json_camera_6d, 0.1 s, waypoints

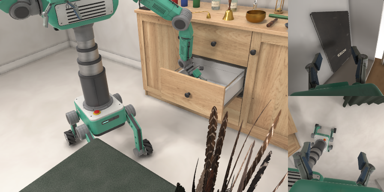R -312 -284 1014, 8 84 53, -83 35 -43, 116. L 401 -53 1749, 57 82 -3, 48 -37 -80, 80. Base. Camera 1314, -8 -84 -53
{"right": {"position": [-0.312, -0.284, 1.014], "rotation": [0.550, 0.412, -0.726, -0.832, 0.349, -0.432], "gripper": 0.116}, "left": {"position": [0.401, -0.053, 1.749], "rotation": [0.662, -0.442, 0.606, 0.483, -0.367, -0.795], "gripper": 0.080}, "base": [0.000, 0.000, 0.000]}

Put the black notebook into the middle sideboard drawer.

{"right": {"position": [-0.312, -0.284, 1.014], "rotation": [0.550, 0.411, -0.727, -0.832, 0.351, -0.431], "gripper": 0.116}, "left": {"position": [0.390, -0.112, 1.707], "rotation": [0.663, -0.439, 0.606, 0.482, -0.370, -0.795], "gripper": 0.080}, "base": [-0.001, 0.000, 0.001]}
